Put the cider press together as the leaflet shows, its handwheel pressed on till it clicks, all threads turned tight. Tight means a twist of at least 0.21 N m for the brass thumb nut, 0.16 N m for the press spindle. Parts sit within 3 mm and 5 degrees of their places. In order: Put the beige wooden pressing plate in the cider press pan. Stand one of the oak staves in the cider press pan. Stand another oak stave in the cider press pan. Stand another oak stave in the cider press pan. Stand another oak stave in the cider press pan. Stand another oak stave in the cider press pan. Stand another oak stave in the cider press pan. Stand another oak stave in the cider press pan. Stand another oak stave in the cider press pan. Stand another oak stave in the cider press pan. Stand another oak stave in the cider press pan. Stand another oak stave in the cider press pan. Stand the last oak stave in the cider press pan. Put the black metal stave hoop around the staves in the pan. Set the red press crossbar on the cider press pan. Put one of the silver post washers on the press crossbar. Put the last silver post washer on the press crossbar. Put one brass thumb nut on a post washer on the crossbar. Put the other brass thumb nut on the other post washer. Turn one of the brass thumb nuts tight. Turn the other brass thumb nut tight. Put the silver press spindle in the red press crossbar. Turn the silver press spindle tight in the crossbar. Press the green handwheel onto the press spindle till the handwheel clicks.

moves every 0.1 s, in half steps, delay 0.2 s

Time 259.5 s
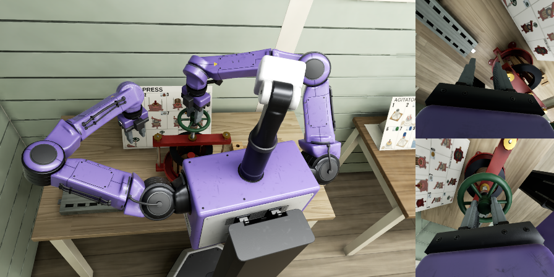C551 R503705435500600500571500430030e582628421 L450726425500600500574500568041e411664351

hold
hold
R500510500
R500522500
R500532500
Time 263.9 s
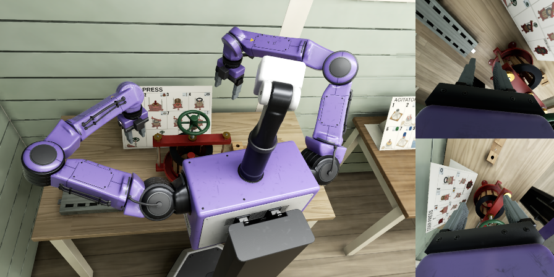C551 R532696465500600500571500429080e604629424 L450726425500600500574500568041e411664351

hold
hold
hold
hold
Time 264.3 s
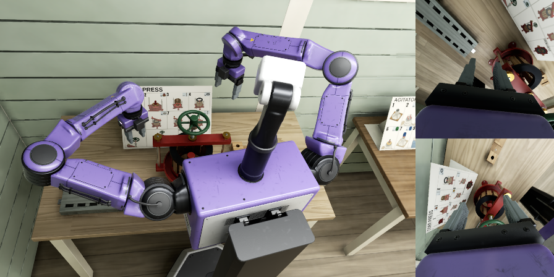C551 R532696465500600500571500429080e604629424 L450726425500600500574500568041e411664351

hold
hold
hold
hold
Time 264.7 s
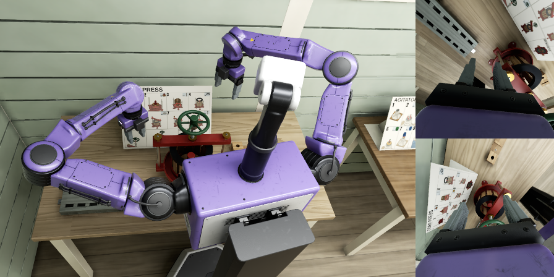C551 R532696465500600500571500429080e604629424 L450726425500600500574500568041e411664351

done
